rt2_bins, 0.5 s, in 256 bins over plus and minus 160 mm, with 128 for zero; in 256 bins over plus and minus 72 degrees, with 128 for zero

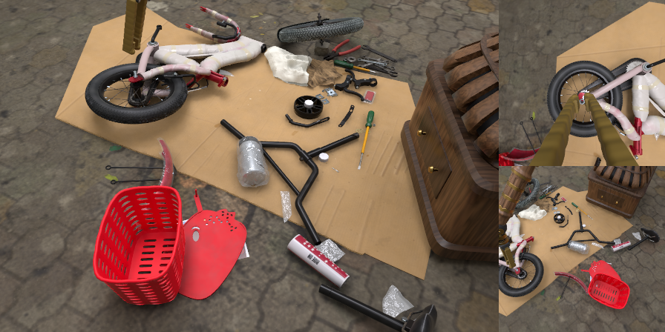R 1216 -342 274, 29 2 -96, -26 -96 -10, 13. Camera 759 865 1033, 3 -67 -74, -100 -6 1

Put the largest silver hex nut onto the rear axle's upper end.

0 130 127 102 128 127 128 236
